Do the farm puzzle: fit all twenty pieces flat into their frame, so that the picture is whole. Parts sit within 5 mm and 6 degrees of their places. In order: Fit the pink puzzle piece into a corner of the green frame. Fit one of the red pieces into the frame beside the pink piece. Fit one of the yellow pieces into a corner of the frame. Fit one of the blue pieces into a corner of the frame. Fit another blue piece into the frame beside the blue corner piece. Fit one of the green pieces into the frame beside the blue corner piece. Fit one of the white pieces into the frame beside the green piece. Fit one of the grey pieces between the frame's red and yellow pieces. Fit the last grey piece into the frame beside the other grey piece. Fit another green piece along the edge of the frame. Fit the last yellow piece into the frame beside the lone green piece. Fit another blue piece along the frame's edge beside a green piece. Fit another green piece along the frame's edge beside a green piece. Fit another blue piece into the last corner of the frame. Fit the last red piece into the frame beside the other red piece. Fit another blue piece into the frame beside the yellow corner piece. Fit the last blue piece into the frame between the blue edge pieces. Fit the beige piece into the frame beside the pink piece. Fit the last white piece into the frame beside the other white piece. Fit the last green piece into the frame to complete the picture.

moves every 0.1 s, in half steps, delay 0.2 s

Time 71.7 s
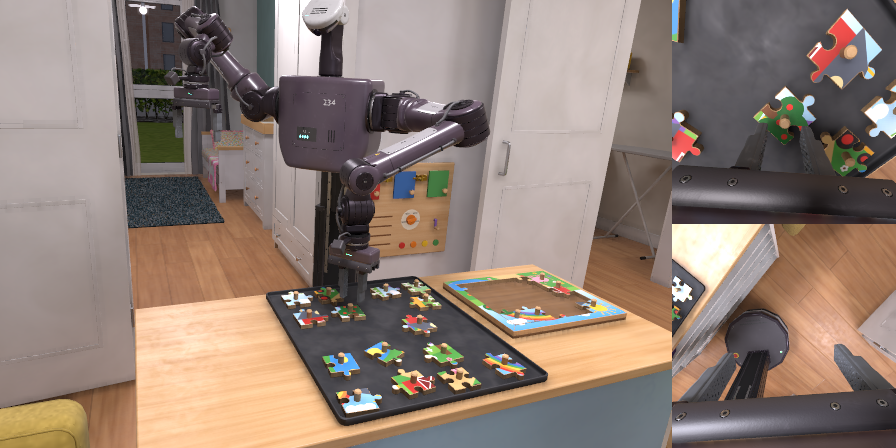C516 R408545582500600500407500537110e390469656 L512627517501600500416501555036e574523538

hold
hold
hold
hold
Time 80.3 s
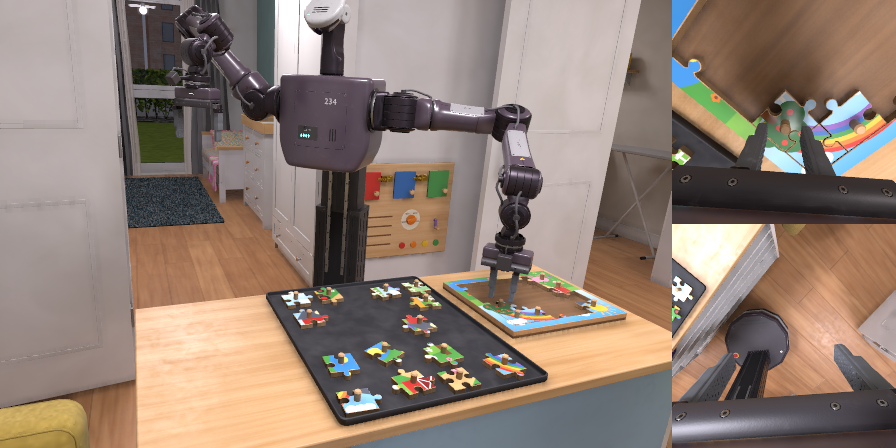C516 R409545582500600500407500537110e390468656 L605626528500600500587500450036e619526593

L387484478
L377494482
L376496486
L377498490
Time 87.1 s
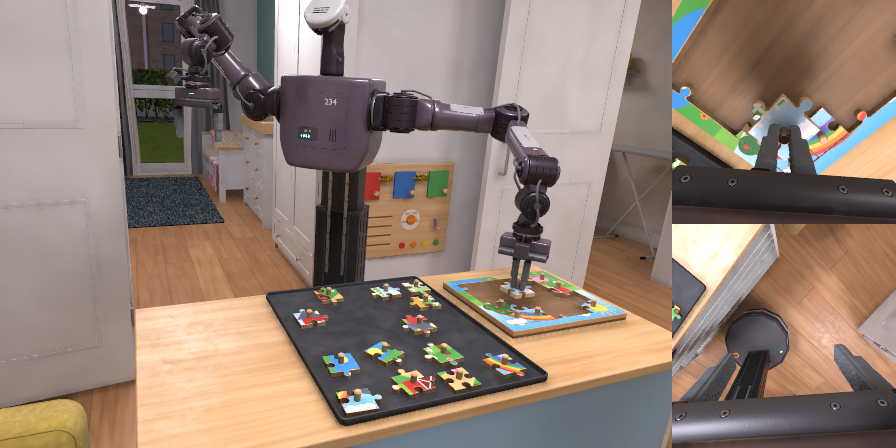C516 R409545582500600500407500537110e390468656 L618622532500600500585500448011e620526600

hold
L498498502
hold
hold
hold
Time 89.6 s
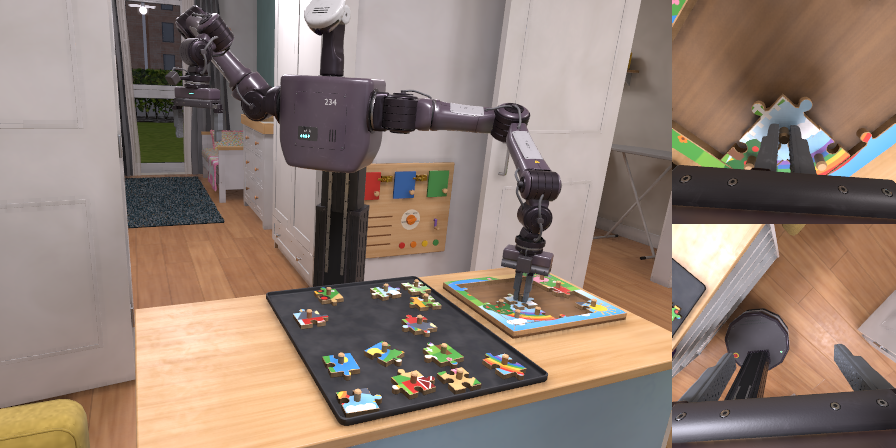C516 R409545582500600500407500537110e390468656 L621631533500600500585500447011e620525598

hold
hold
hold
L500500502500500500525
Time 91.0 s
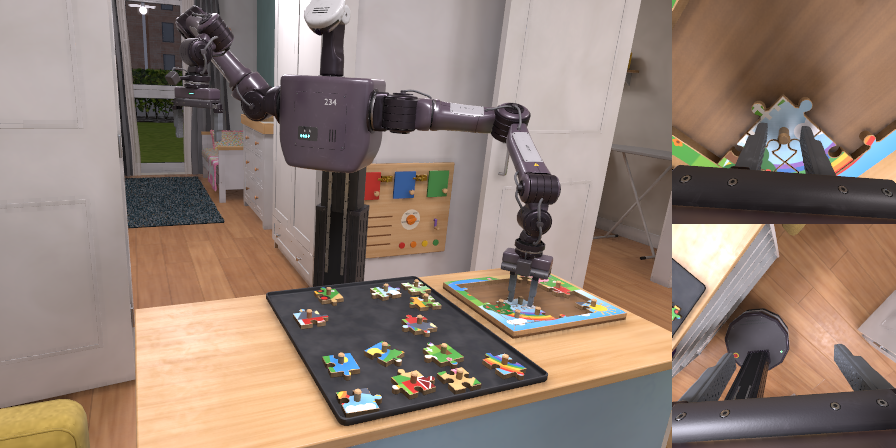C516 R409545582500600500407500537110e390468656 L621632534500600500585500447036e620525597

L429456487
L400472482
L381486477
L372494477
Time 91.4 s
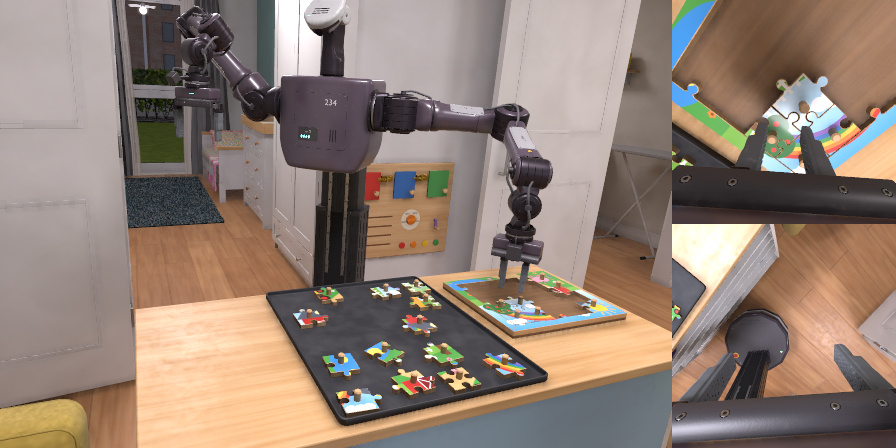C516 R409545582500600500407500537110e390469656 L610622531500600500585500447036e620526600

L372498477
L373498478
L373498478
L373498478
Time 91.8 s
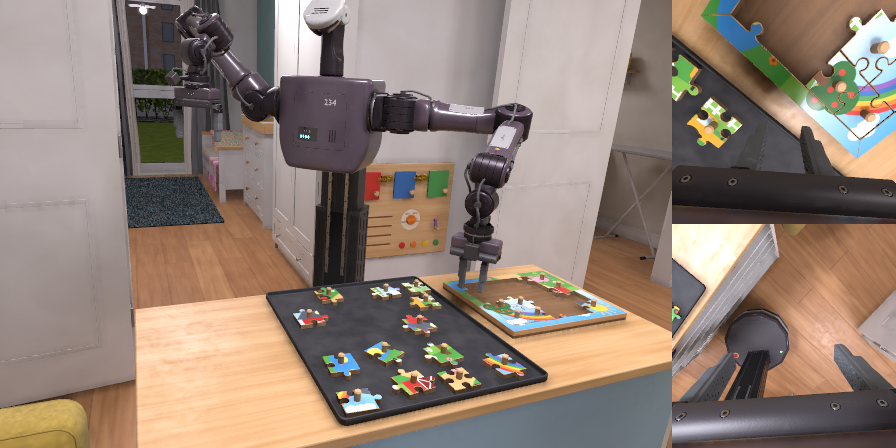C516 R408545582500600500407500537110e390469656 L585621526500600500585500447036e618525586

L372496477e445492402
Re497496496 L372496477e433486402
L372498477e422490406
L374498476e412496411
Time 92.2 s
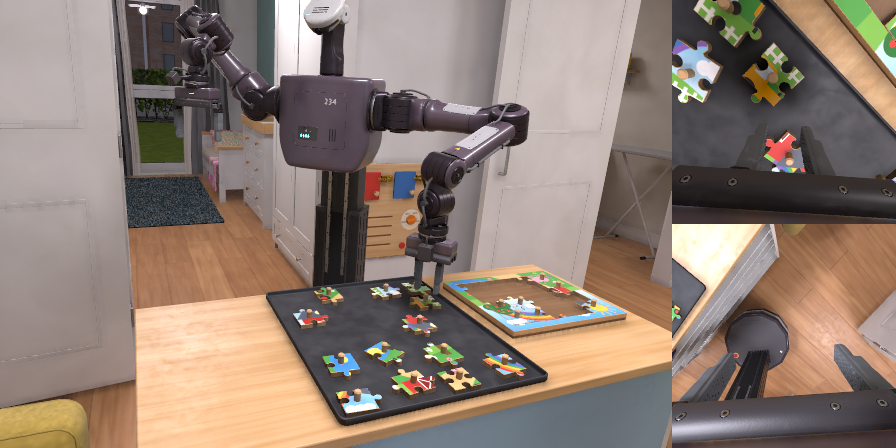C516 R409545582500600500407500537110e390468656 L554621520500600500585500447036e608524566

L372496477
L374496476
L375498478
L375500478
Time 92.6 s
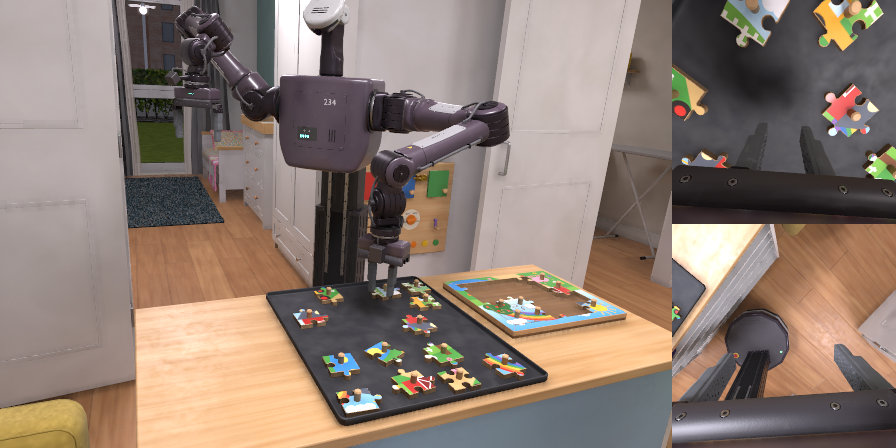C516 R408545582500600500407500537110e390469656 L526621514500600500585500447036e589523546

L377502480
L394510483
L418520485e410508484
L448524490e440514494
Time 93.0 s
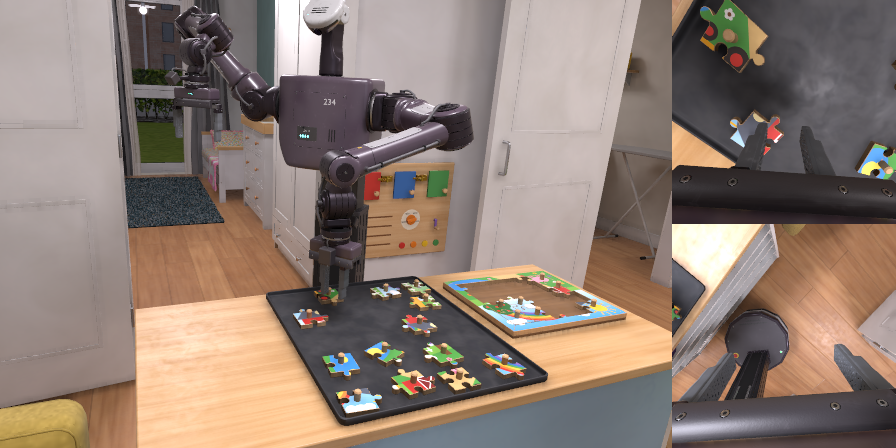C516 R408545582500600500407500537110e390469656 L498622509500600501585500447036e565525535

L475524494e467516499
L492514499
L500502500
hold
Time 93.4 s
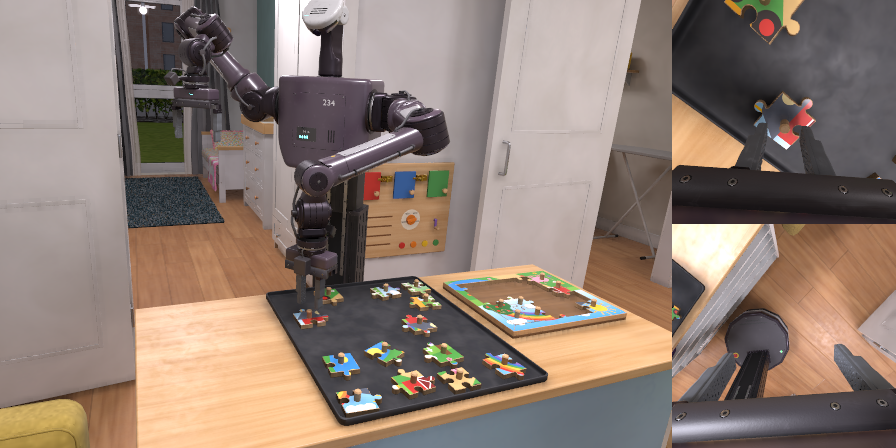C516 R408545582500600500407500537110e390469656 L488627507500600501585500447036e551528533

hold
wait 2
L502498502
L504498501
hold
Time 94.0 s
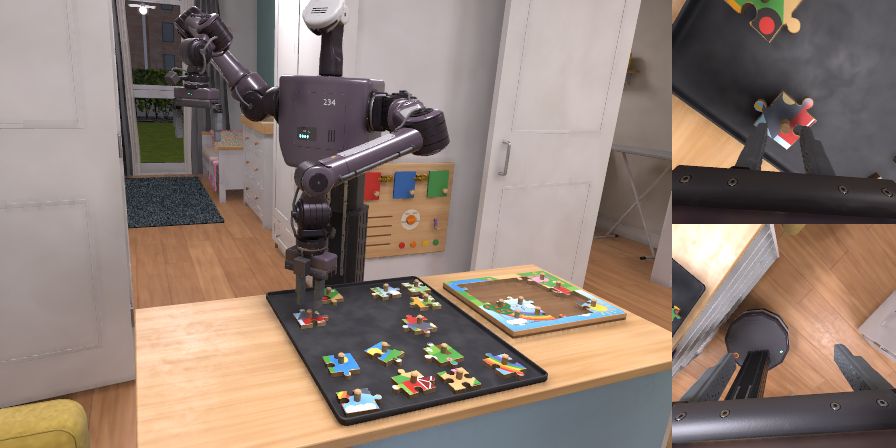C516 R408545582500600500407500537110e390469656 L488627507500600500585500447036e550528533

hold
hold
L500516500
L500530498498500500464
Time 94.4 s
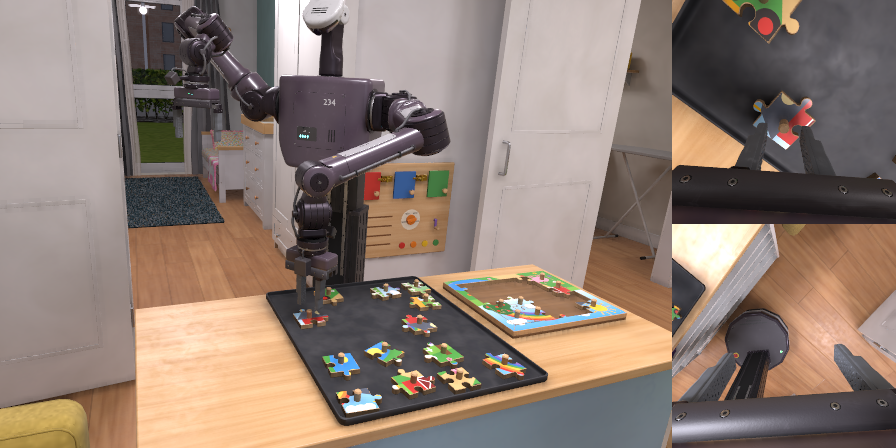C516 R408545582500600500407500537110e390469656 L488627507500600500585500447036e551528533

L500530500
L500520500
L502510502
hold
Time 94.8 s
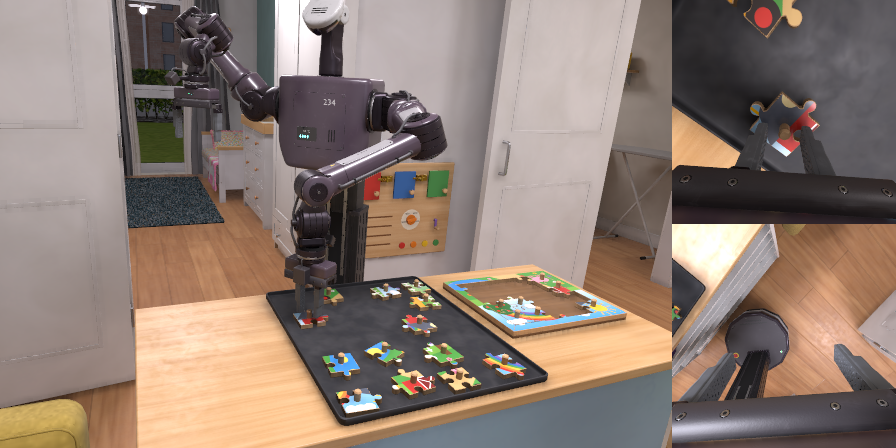C516 R408545582500600500407500537110e390469656 L488633506500600499585500447036e549531533

hold
L502500502
hold
hold
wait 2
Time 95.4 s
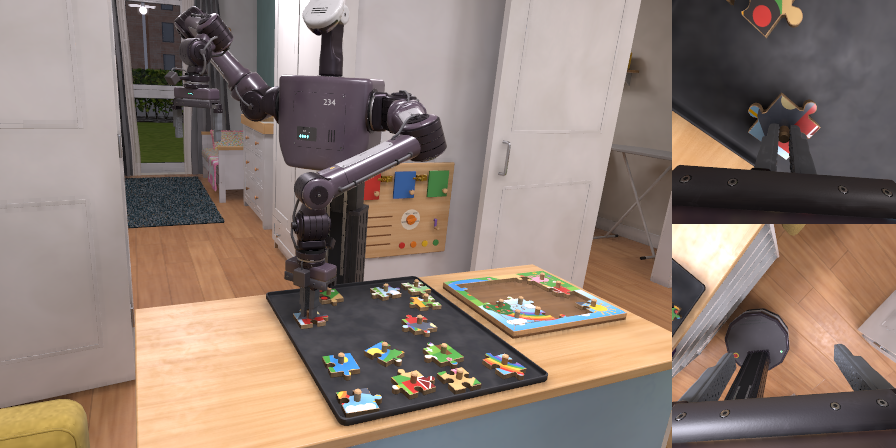C516 R408545582500600500407500537110e390469656 L488634506500600499585500447011e549531533

L502478502
L507454503500496500500
L523442504500486500500
L548442510500474502500
L583458515502458502500
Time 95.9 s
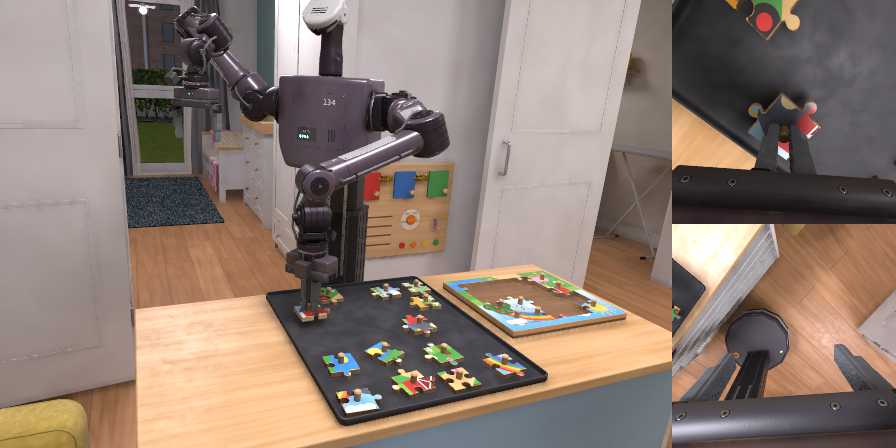C516 R408545582500600500407500537110e390469656 L489627506500600499586500449011e551529533

L608476519502446500500
L621492522502440500500
L622498524500440500500e603496544
L622500524500440500500
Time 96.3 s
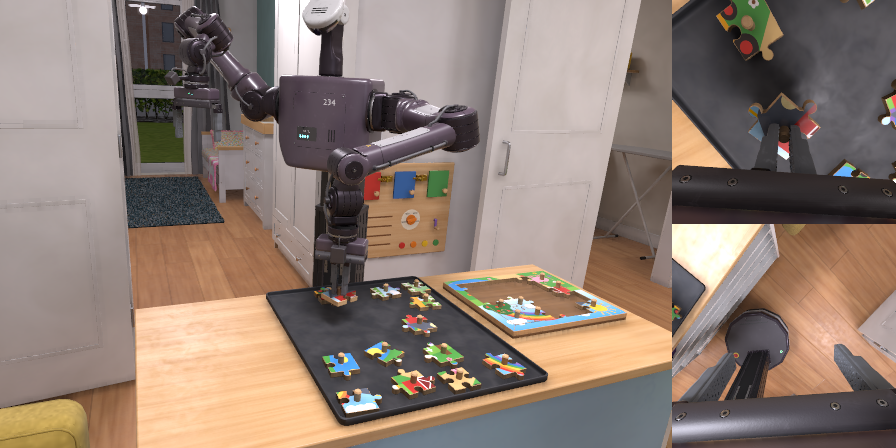C516 R408545582500600500407500537110e390469656 L508619510499600500598501481011e569526536

L620500525500440500500
L620500527502440500500
L620498527502440500500
L618500527500442498500
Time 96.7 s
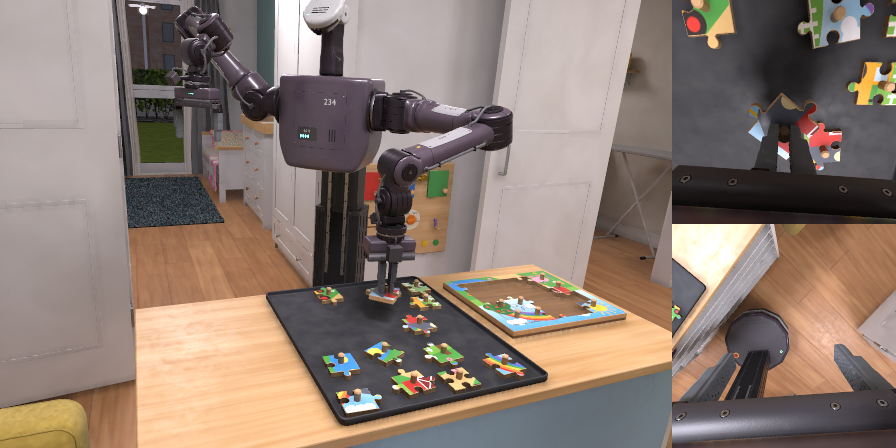C516 R408545582500600500407500537110e390469656 L535620515499600500596501528011e592525549

L618500527500442498500
L618498529500440500500
L618498529500440500500
L619500531502440500500
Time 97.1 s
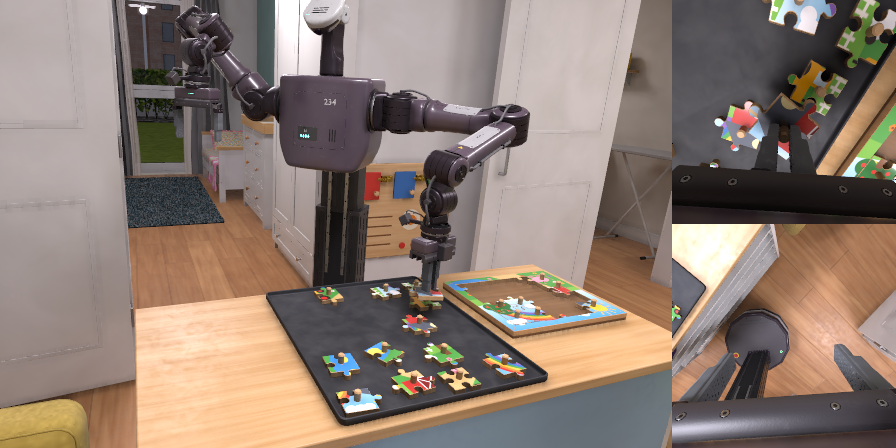C516 R409545582500600500407500537110e390469656 L562620520500600500574501568011e609525567

L617500531502440500500e529496576
L617498531500440500500e523502575
L617498533500442498500e517500568
L615498534500442498500e512498559
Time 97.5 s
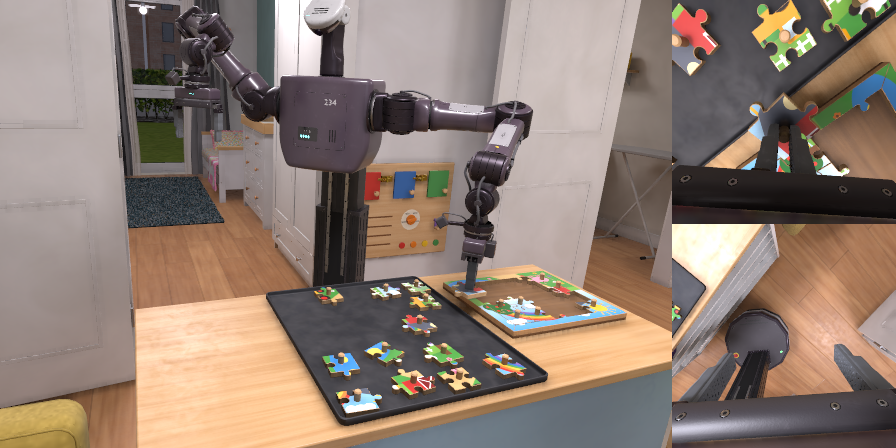C516 R409545582500600500407500537110e390469656 L588620527499600500535500594011e618524586

L615498534500440500500e505500552
L617500535500440500500e505500544
L615500536500440500500
Re500500500 L616500538500442498500e501486520
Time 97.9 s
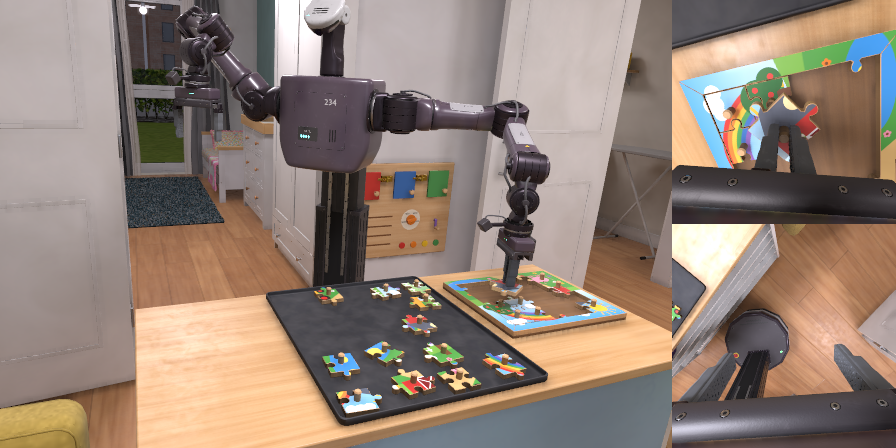C516 R409545582500600500407500537110e390469656 L611620533499600500496500600011e621524601

L616498538500442498500
L616498538500440498500
L612500538500442500500
L597506535500450500500
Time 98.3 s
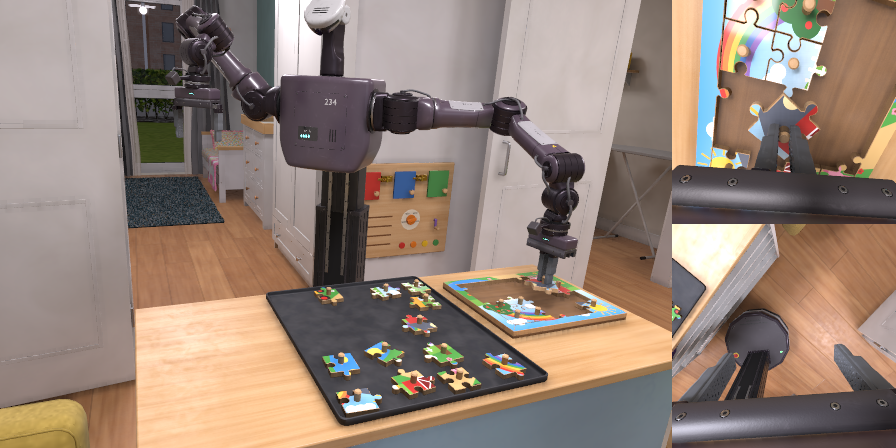C516 R409545582500600500407500537110e390469656 L640620542499600500447500585011e621521607

L577510526500458498500
L550514518500470498500
L529514514500482498500
L513508506500492498500
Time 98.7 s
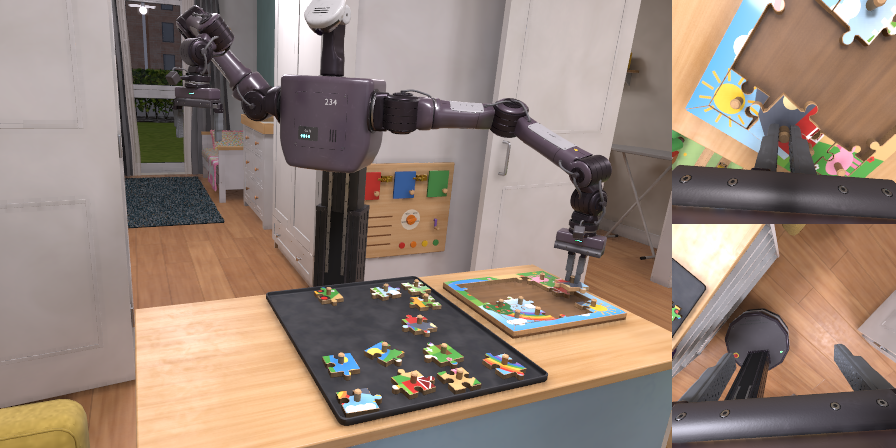C516 R409545582500600500407500537110e390469656 L659622548499600500422500562011e621522604

hold
hold
L498496502500500500500
hold
L498500502500498500500
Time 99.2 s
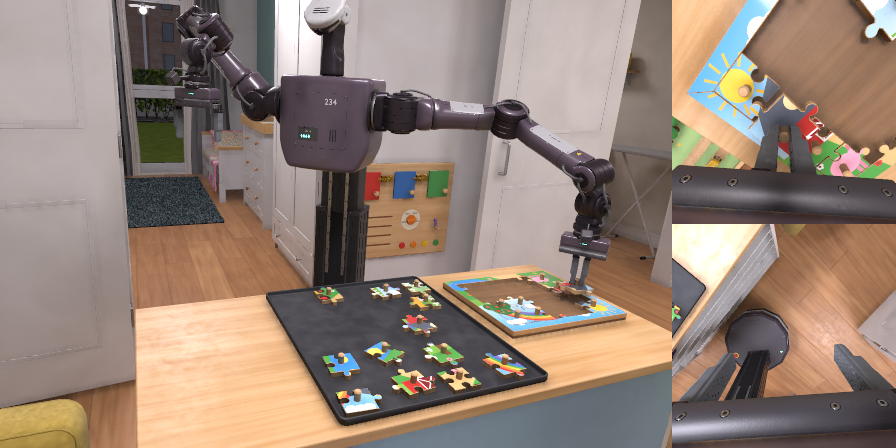C516 R408545582500600500407500537110e390469656 L663624549500600500417500555011e621523602

L498506502500496500500
L498508500500496500500
L498508500500496500500
L498510500500496500500
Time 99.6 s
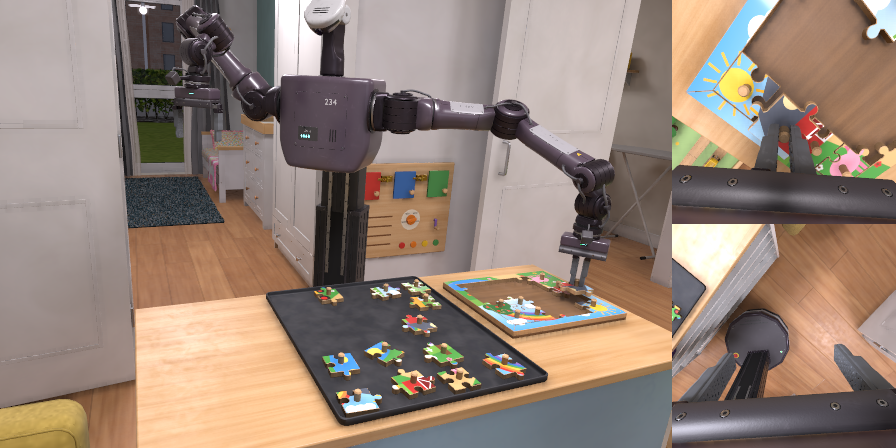C516 R409545582500600500407500537110e390469656 L663625549500600500416500554011e621523602

L498510500
L500508502
L501508504
L499508504
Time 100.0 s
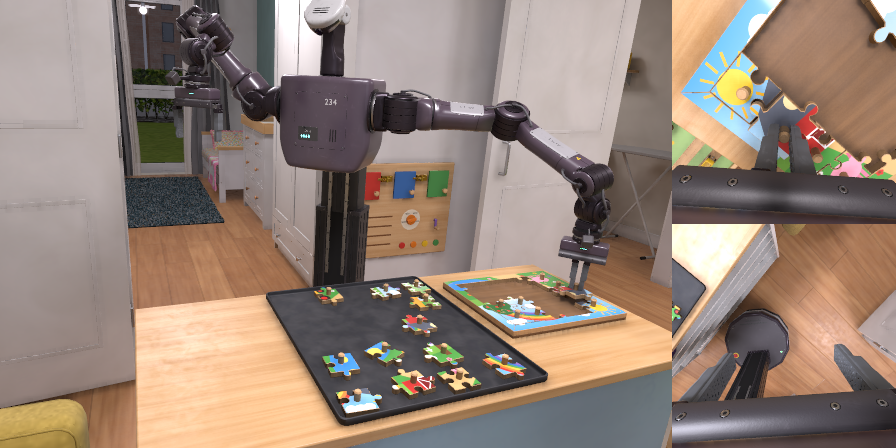C516 R409545582500600500407500537110e390469656 L663628549500600500415500552011e621524600

L498508502
L498508500
L498510502e501510494
L498510502
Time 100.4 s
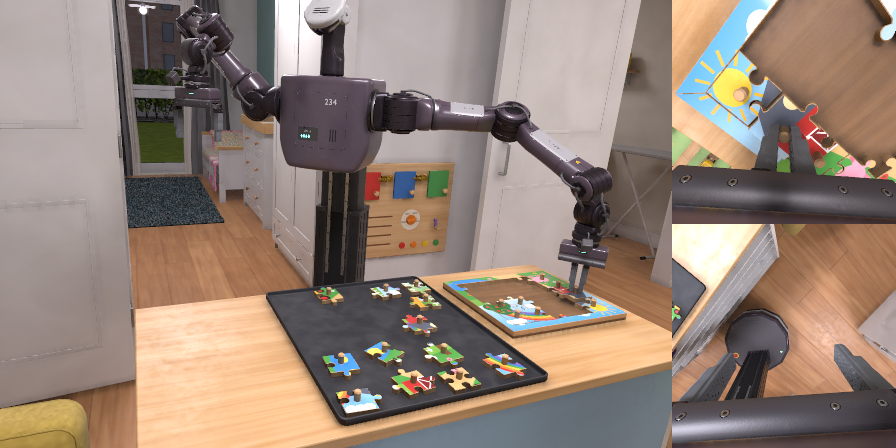C516 R409545582500600500407500537110e390469656 L663630549500600500415500552011e620525599

L498508502
hold
hold
hold
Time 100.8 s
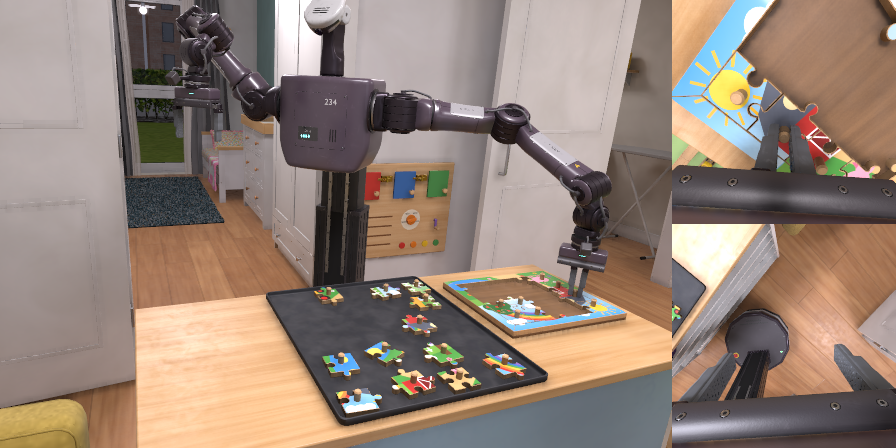C516 R408545582500600500407500537110e390469656 L663632549500600500415500552011e620526598

L498500502500500500525
hold
hold
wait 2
L501496504
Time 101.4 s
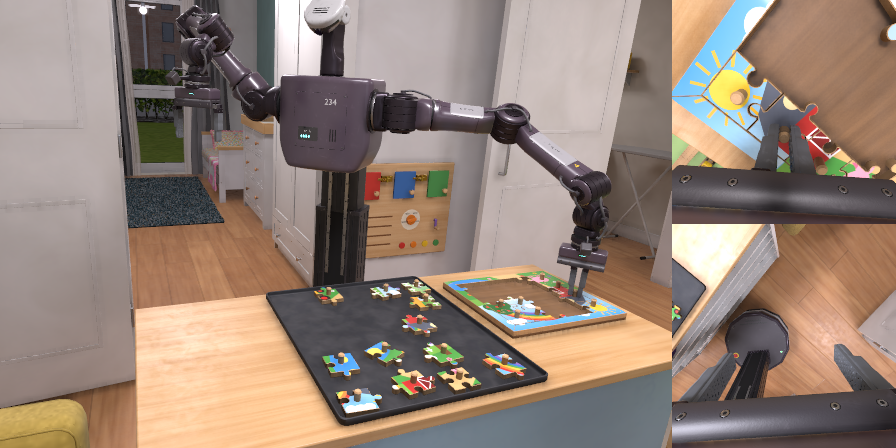C516 R409545582500600500407500537110e390468656 L663632549500600500414500552016e620526598

hold
hold
L498498502
hold
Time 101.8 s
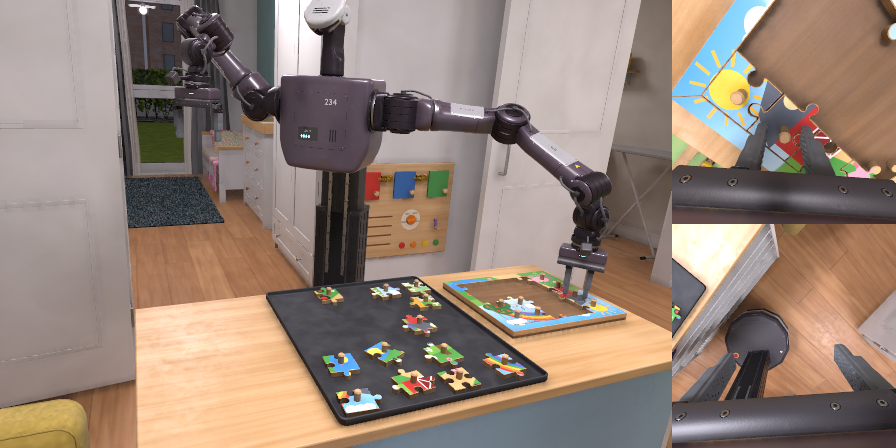C516 R409545582500600500407500537110e390469656 L663632549500600500415500552036e620526599

hold
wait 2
L496496503
hold
hold
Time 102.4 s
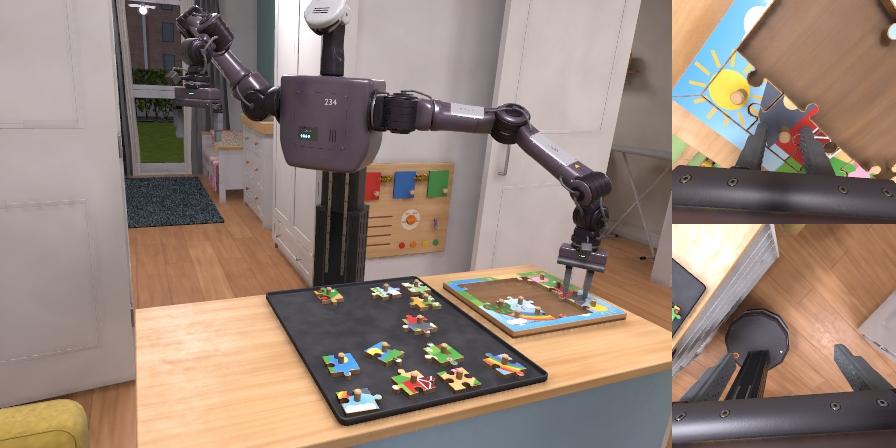C516 R409545582500600500407500537110e390469656 L663632549500600500415500552036e620526598

hold
L496476501
L490454500
L464450490
L433458477
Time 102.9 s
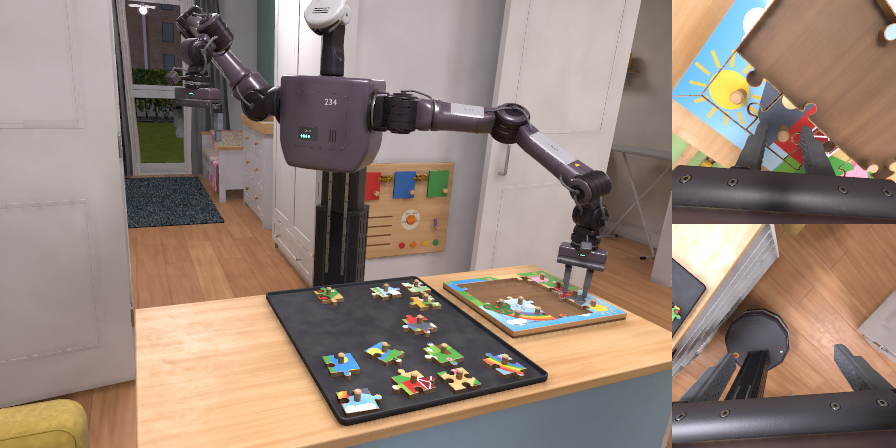C516 R409545582500600500407500537110e390469656 L663630549500600500415500552036e620525600

L405472465
L388486458
L381494453
L379498453
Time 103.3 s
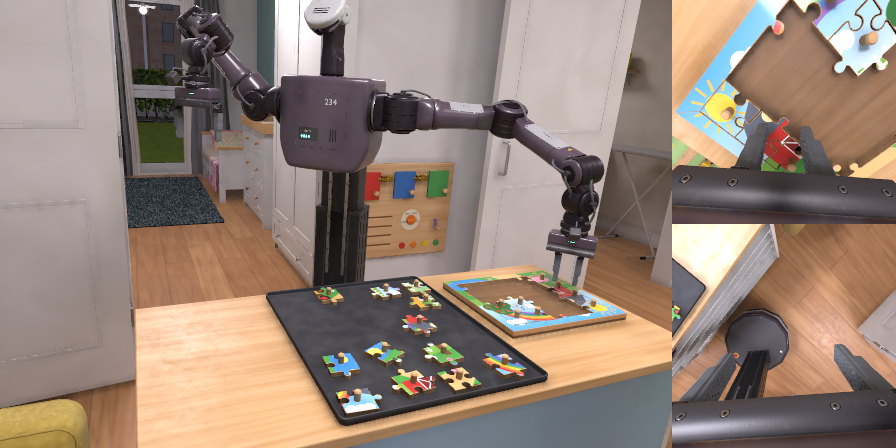C516 R409545582500600500407500537110e390469656 L649622544500600500414500552036e621523606

L379498455
L379498457
L381498457
L381498455
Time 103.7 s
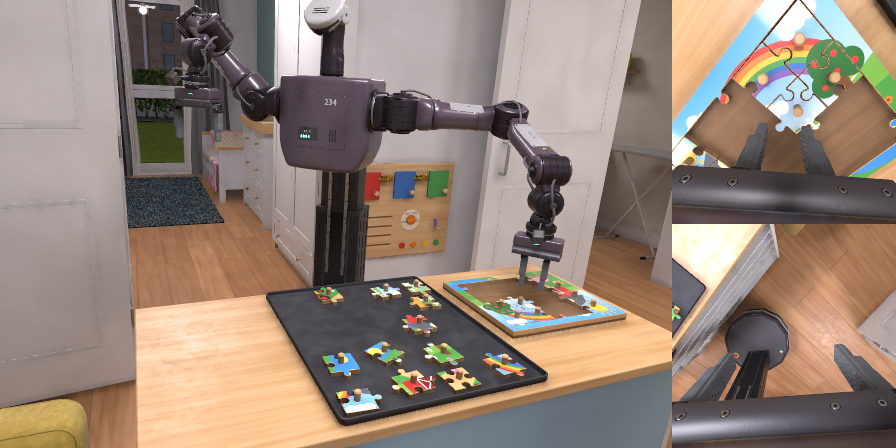C516 R409545582500600500407500537110e390468656 L623621533500600500414500552036e621524601

L379496453
L379498455
L379498455
L381498455
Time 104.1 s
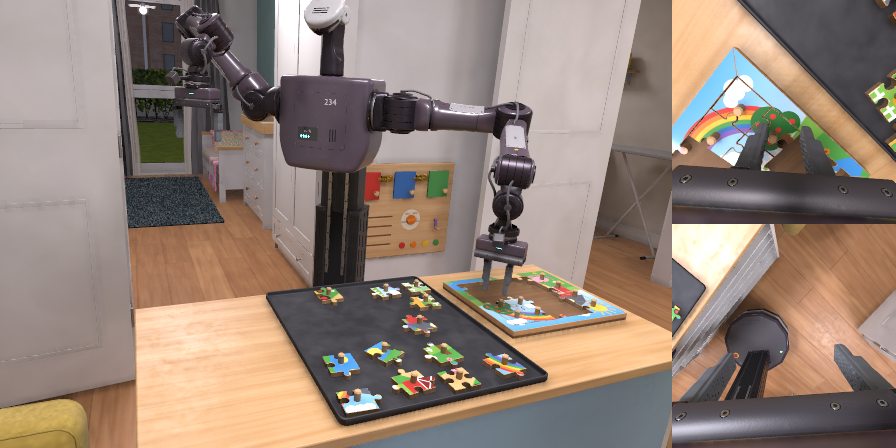C516 R409545582500600500407500537110e390468656 L596621522500600500414500552036e618524587

L381498455
L383502456
L399510464e443500422
L420520473
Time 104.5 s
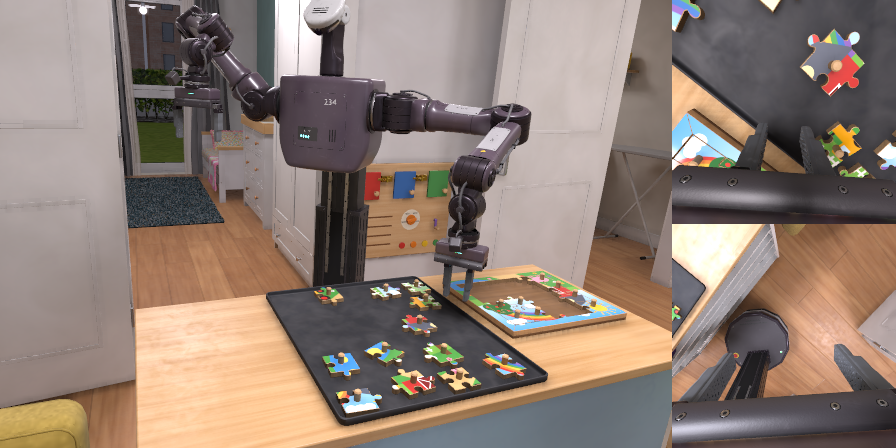C516 R409545582500600500407500537110e390469656 L570621512500600500414500552036e609525568

L450522482
L475524494
L489514498
hold
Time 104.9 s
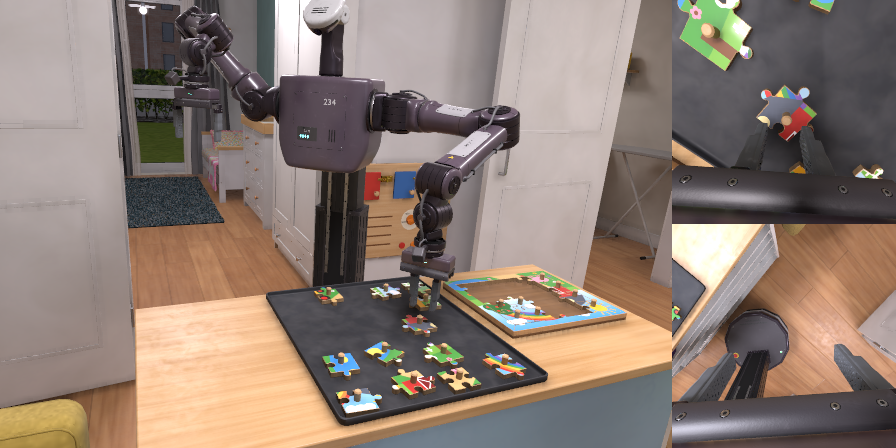C516 R408545582500600500407500537110e390469656 L552625505500600501414500552036e598526554

hold
hold
L502512502
L505528503500500500464
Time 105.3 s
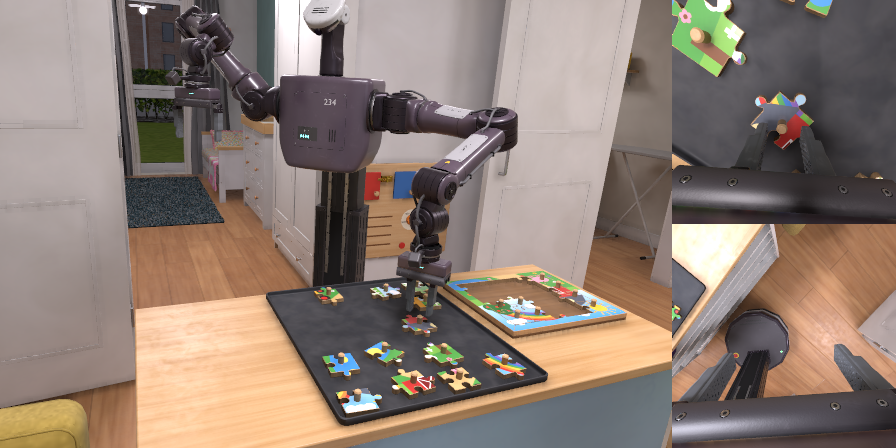C516 R409545582500600500407500537110e390469656 L551627504500600500414500552036e597527553

L505528503
L503520504
L500508502
hold
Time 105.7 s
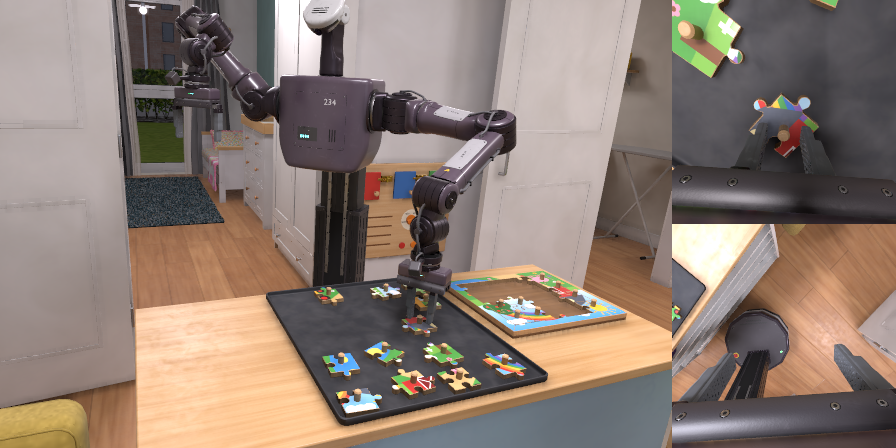C516 R408545582500600500407500537110e390469656 L551633504500600500414500552036e596528552

L498498502
hold
hold
hold
